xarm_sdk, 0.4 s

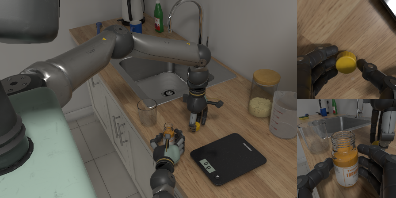R 485 381 49, 55 82 -15, 83 -56 0, 39, tips 0 -30 145, 23 27 147, 0 27 147, -23 27 147. L 622 407 32, 0 0 -100, -78 -63 0, 35, tips 0 27 144, 23 -23 146, 0 -26 147, -23 -22 146. Camera 123 -301 790, 32 74 -59, 90 -44 -7
right.set_servo_cartesian([485.3, 381.5, 49.4, 179.8, -81.4, 56.4])
right.set_gripper_position(266)
right.move_thumb(0.0, -30.2, 145.1)
right.move_index(23.0, 27.0, 146.8)
right.move_middle(0.0, 26.9, 146.8)
right.move_ring(-23.0, 26.8, 146.8)
left.set_servo_cartesian([622.2, 407.4, 32.3, -179.9, 0.0, -51.0])
left.set_gripper_position(234)
left.move_thumb(0.0, 26.7, 144.4)
left.move_index(23.0, -23.1, 146.2)
left.move_middle(0.0, -25.7, 146.8)
left.move_ring(-23.0, -22.3, 146.1)

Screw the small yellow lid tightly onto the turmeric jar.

right.set_servo_cartesian([485.1, 381.3, 49.5, 179.7, -81.4, 56.5])
right.set_gripper_position(148)
right.move_thumb(0.0, -9.3, 138.7)
right.move_index(23.0, 17.0, 144.4)
right.move_middle(0.0, 16.9, 144.4)
right.move_ring(-23.0, 17.3, 144.5)
left.set_servo_cartesian([615.5, 407.0, 106.8, -180.0, 0.0, -55.2])
left.set_gripper_position(119)
left.move_thumb(0.0, 12.0, 140.6)
left.move_index(23.0, -17.4, 144.7)
left.move_middle(0.0, -13.1, 143.4)
left.move_ring(-23.0, -13.8, 144.3)
